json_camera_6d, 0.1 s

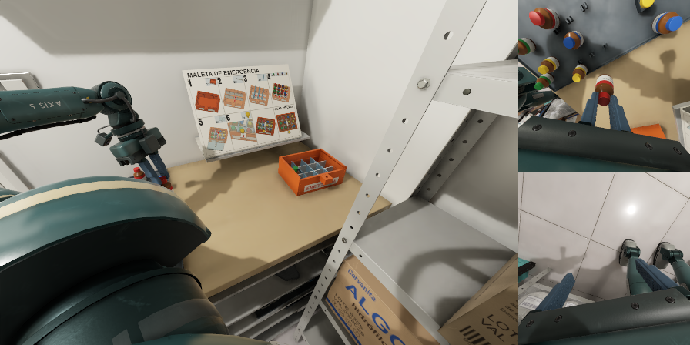R 114 911 162, 0 82 58, -89 -27 38, 110. L -265 14 512, 26 83 50, 30 -56 77, 20. Base. Head 46 35. Camera 1314, 0 -82 -58
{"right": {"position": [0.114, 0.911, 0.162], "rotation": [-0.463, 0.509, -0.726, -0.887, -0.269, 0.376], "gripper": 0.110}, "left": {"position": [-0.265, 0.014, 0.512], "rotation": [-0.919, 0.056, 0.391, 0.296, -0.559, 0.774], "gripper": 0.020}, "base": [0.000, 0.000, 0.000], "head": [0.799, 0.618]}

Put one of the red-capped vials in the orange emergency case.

{"right": {"position": [0.114, 0.911, 0.162], "rotation": [-0.463, 0.508, -0.727, -0.887, -0.269, 0.376], "gripper": 0.110}, "left": {"position": [-0.205, -0.007, 0.524], "rotation": [-0.938, 0.101, 0.331, 0.220, -0.564, 0.796], "gripper": 0.000}, "base": [0.000, 0.000, 0.000], "head": [0.796, 0.618]}
